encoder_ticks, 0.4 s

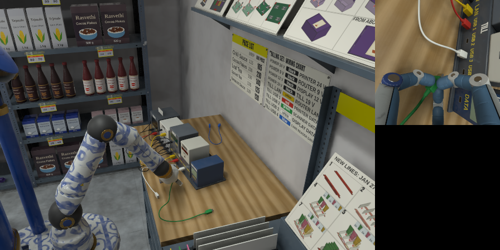R joints 0 25 9 122 89 24 -65, 547 181 895, 43 52 -74, 90 -27 34, 7, tips 0 -13 133, 6 4 129, -12 8 133. Torso joints 477. Base. Camera 119 -898 1790, 38 80 -46, 90 -43 -2
2045,2327,2145,3436,3060,2321,1314,7,0,-13,133,6,4,129,-12,8,133,477,0,0,2048

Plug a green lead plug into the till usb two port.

2047,2335,2148,3436,3081,2321,1284,0,0,-7,129,6,4,129,-8,1,129,477,0,0,2048
